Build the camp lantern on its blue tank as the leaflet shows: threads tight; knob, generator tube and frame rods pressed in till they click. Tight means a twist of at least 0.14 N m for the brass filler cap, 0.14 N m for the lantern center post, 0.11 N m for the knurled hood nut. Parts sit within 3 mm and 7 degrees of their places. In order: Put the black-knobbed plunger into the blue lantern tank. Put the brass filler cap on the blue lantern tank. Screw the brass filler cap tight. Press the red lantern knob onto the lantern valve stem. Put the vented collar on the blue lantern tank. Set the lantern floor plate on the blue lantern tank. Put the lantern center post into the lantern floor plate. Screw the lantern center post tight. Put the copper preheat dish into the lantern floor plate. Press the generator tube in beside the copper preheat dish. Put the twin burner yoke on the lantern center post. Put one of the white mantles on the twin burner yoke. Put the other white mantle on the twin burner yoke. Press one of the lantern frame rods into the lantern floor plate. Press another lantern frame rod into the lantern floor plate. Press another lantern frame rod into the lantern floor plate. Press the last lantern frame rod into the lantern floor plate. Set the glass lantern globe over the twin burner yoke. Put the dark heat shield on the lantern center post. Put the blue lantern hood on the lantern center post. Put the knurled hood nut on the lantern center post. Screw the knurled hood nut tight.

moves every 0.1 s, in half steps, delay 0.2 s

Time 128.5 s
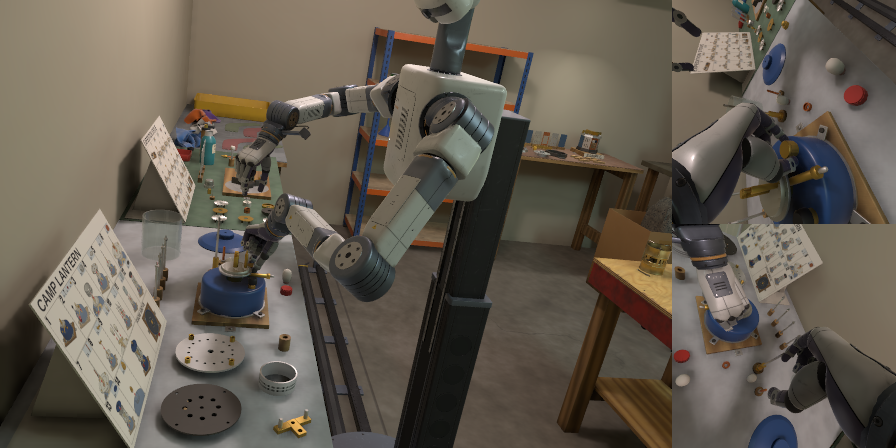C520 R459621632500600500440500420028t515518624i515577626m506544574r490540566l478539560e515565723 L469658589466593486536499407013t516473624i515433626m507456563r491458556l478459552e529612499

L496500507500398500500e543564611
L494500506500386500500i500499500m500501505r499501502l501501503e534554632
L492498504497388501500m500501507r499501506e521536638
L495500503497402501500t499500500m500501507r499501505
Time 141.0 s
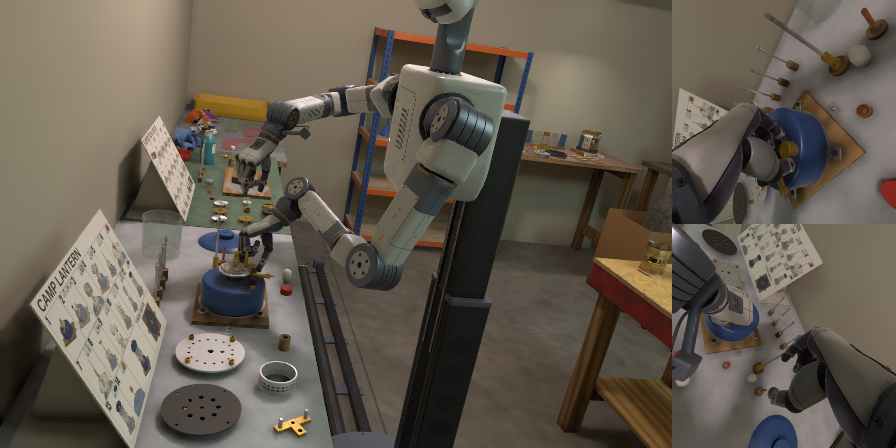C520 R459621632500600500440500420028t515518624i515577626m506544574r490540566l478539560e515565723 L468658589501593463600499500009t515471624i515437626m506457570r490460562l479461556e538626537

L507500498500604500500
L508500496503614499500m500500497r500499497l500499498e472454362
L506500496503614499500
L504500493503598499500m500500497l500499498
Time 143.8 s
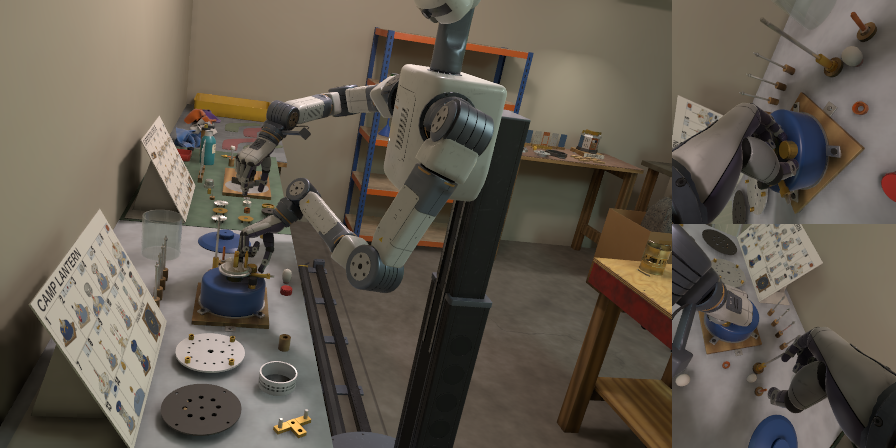C520 R459621632500600500440500420028t515518624i515577626m506544574r490540566l478539560e515565723 L468658589500593463600499496018t515476624i515430625m507457574r490460566l479461559e538626537

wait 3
Lt500495500i500505500
hold
Lt500495500i500505500
Lt500500499i500505500
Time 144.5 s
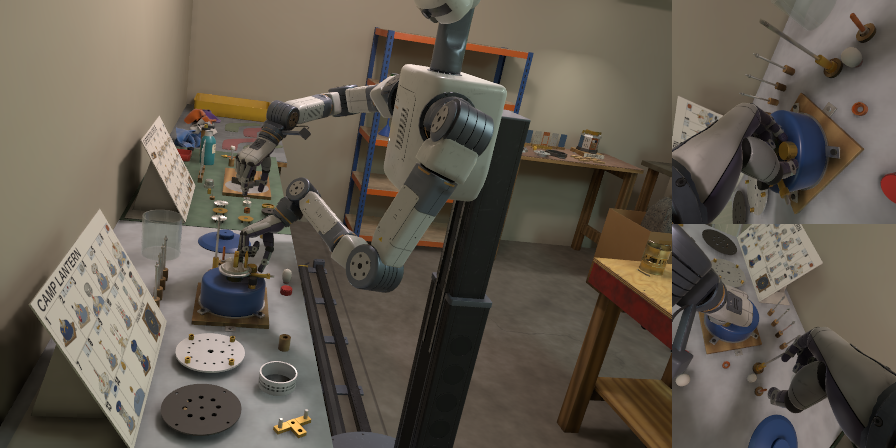C520 R459621632500600500440500420028t515518624i515577626m506544574r490540566l478539560e515565723 L468658589500593464600499496013t515473625i515433625m507457574r490460566l479461559e538626537

L498500499t500498500i500501500
Lt501485496i502514496m500500499r500500498l500500499
Lt503471490i505526489m500500497r500500497l500500497
Lt504463484i506533484
L502500501500512500500m500500497r500500497l501500497
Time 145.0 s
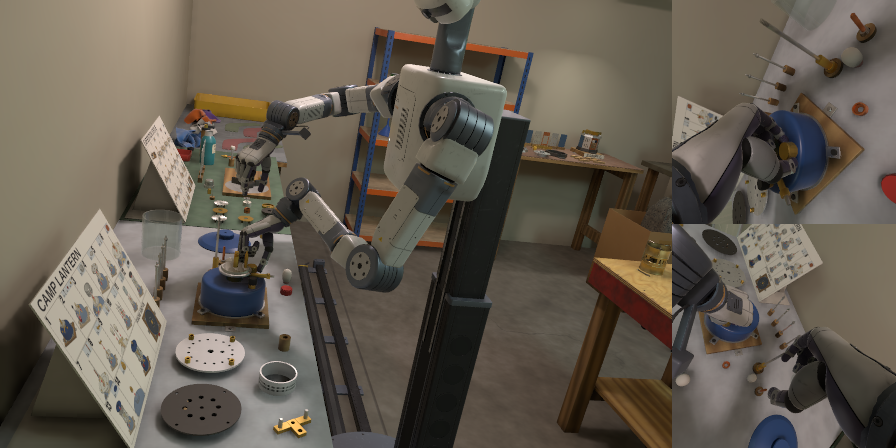C520 R459621632500600500440500420028t515518624i515577626m506544574r490540566l478539560e515565723 L468658589500593463600499496011t515472624i516436625m507457573r490460565l479461559e538626537

L503500503500532500500m500500497r500500497l501499498
L504500501500552500500m500500497l501499498
L504500499500570500500m500500497r500500497l500500498e492486411
L504500499502574501500
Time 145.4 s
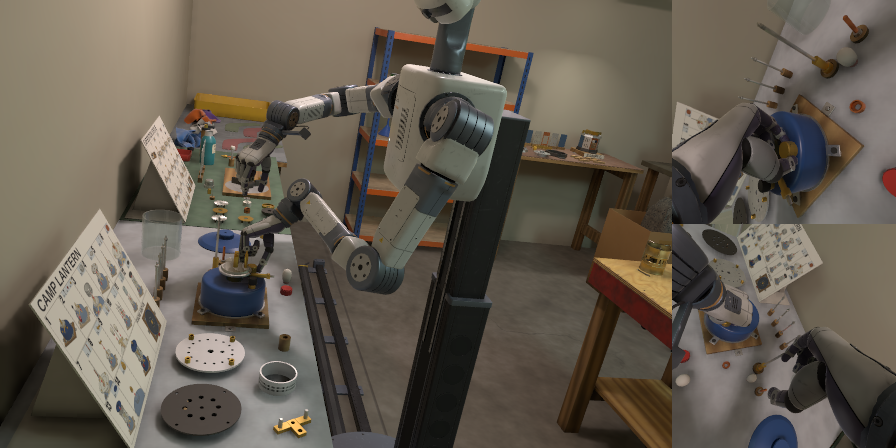C520 R459621632500600500440500420028t515518624i515577626m506544574r490540566l478539560e515565723 L468658589494593463598499482009t516471624i516437625m507457569r490460561l479460555e538626530

L503500499502564501500i506533484m500500497r500499497l500500498
L499500496500542500500
hold
L497502497501506498500t497468486m500499498r499499498l500499499
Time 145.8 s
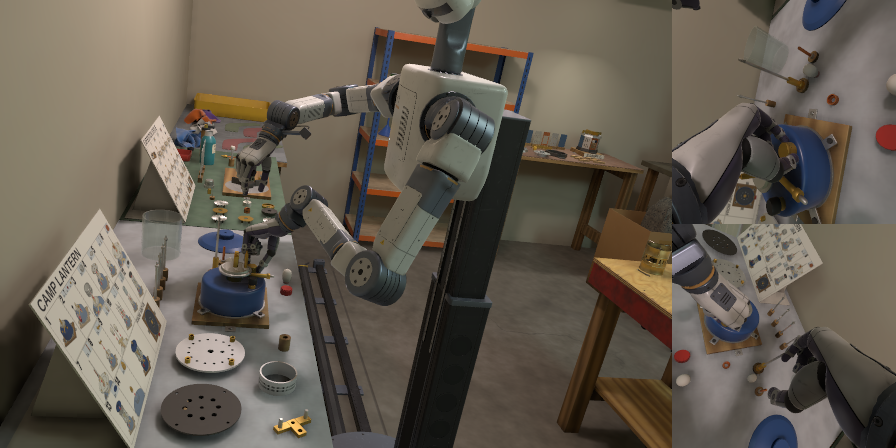C520 R460621632500600500440500420028t515518624i515577626m506544574r490540566l478539560e515565723 L469658590478593470579499439007t520469624i516437625m507457566r490459558l479460553e536622515

hold
hold
hold
L497502497500516500500t496468486i507533484m500499499r500498499l500499499
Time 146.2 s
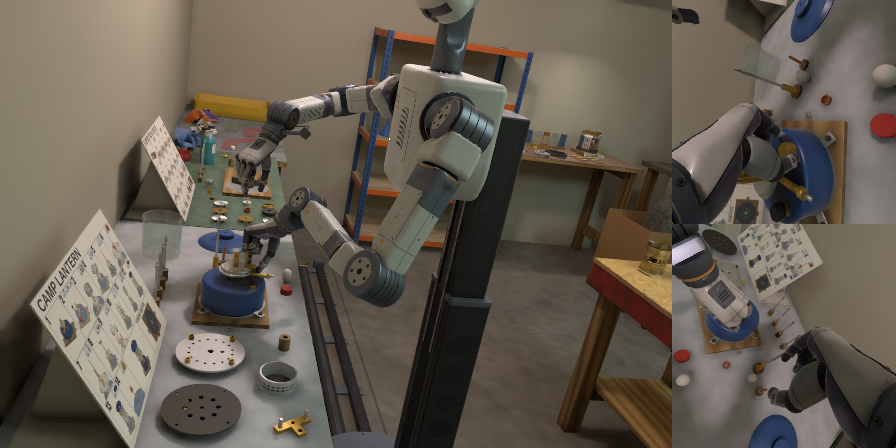C520 R459621632500600500440500420028t515518624i515577626m506544574r490540566l478539560e515565723 L469658590477593472576499435007t520469624i515437625m507456563r490458556l478459552e536622514

L497502495499534502500
L498502493499544502500
L496502492500542500500
L488500485500524500500t494472487
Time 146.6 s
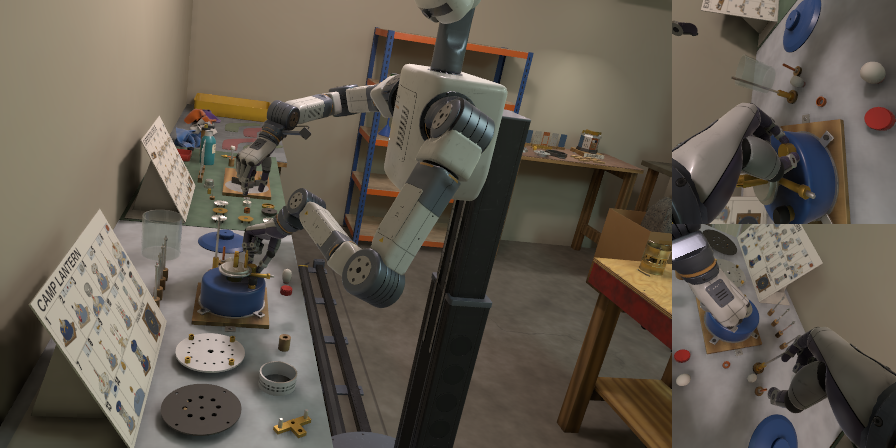C520 R460621632500600500440500420028t515518624i515577626m506544574r490540566l478539560e515565723 L470658591472593477561499421001t521465623i516442624m507455562r490457556l478458551e534619508

hold
hold
hold
Lt497481492i504520490
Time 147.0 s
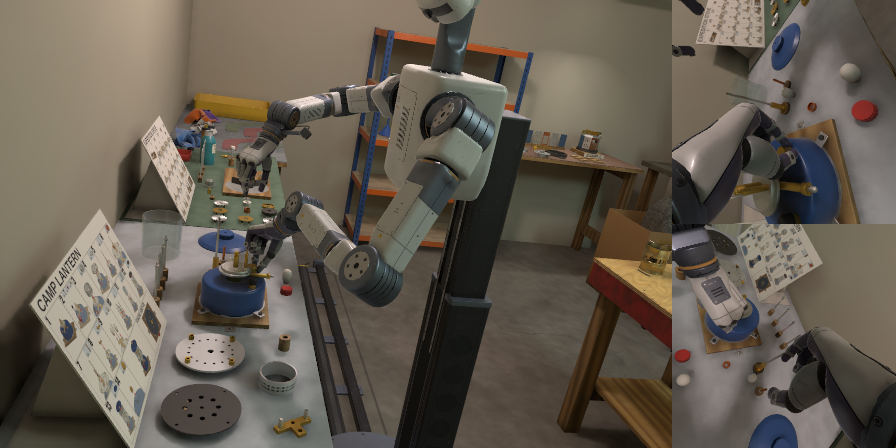C520 R460621632500600500440500420028t515518624i515577626m506544574r490540566l478539560e515565723 L471658591470594481551499414000t521463623i516443623m507455562r490457556l478458551e532617504

Lt497493498i501507498
Lt500501500i500499500
Lt500503500i500497500
Lt499505500i499496500
Lt494512501i499490501m500501505r500502504l500502504
Lt491515501i499488501m500501506r500501503l500501503
Lt489514501i499488501m500500506r500502507l501502506
